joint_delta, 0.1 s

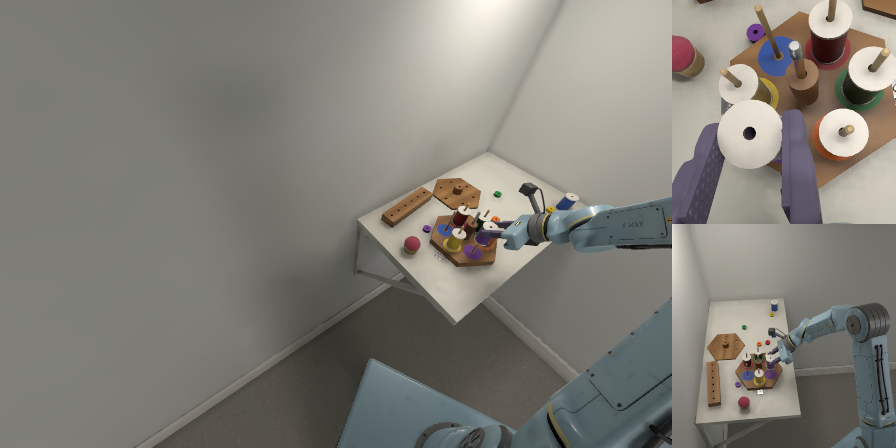R joints 26 35 18 111 52 50 38, 588 29 135, 33 69 -64, 90 -44 -1, 36. Torso joints 521. Base. Camera 10 218 655, 59 28 -76, 43 -90 0

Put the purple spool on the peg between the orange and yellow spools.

R504530505507530476463464 B500500500
